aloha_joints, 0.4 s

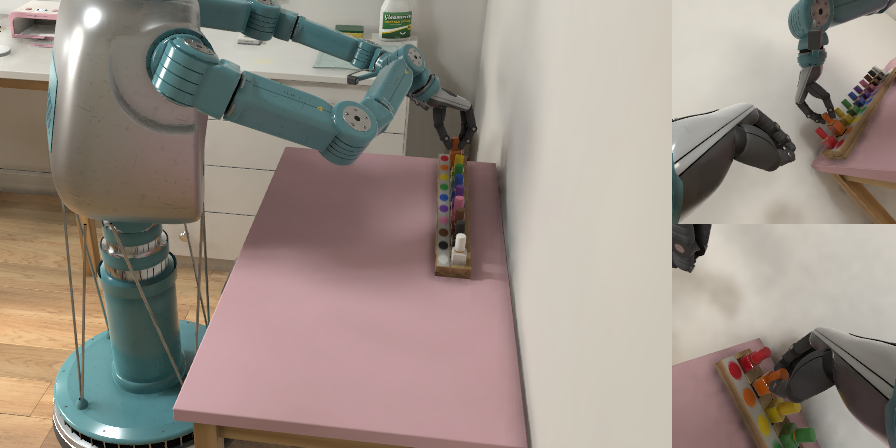R joints 76 15 -60 75 17 -82 51, 698 -128 842, 11 -16 -98, 99 -11 13, 10, tips 15 32 124, 21 59 125, 4 56 125. L joints 87 23 -95 47 7 39 71, 709 47 863, 31 -64 -71, -31 64 -71, 0, tips 14 -43 124, 21 -53 125, 4 -49 125. Torso joints 199. Base. Camera -112 -1529 1560, 31 81 -51, 94 -34 3
[1.525, 0.398, -1.660, 0.820, 0.115, 0.681, 1.242, 0.00, 0.014, -0.043, 0.124, 0.021, -0.053, 0.125, 0.004, -0.049, 0.125, 1.330, 0.254, -1.041, 1.304, 0.302, -1.438, 0.892, 0.10, 0.015, 0.032, 0.124, 0.021, 0.059, 0.125, 0.004, 0.056, 0.125, 0.199, 0.000, 0.000, 0.000]

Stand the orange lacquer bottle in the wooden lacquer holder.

[1.525, 0.399, -1.660, 0.820, 0.115, 0.681, 1.242, 0.00, 0.013, -0.045, 0.123, 0.021, -0.051, 0.124, 0.004, -0.049, 0.125, 1.326, 0.253, -1.043, 1.299, 0.299, -1.432, 0.893, 0.00, 0.016, 0.043, 0.121, 0.020, 0.050, 0.122, 0.005, 0.054, 0.124, 0.199, 0.000, 0.000, 0.000]
